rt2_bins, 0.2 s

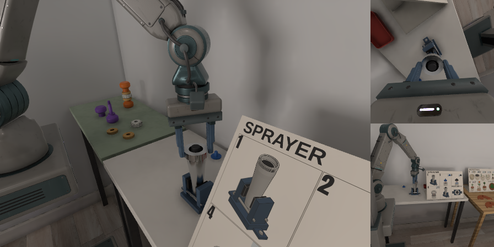R 418 -310 152, 0 -1 -100, -91 43 0, 55. Base. Camera 176 -656 411, 49 77 -42, 83 -56 -6

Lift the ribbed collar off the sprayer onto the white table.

0 128 128 128 129 127 216 163 128 128 128
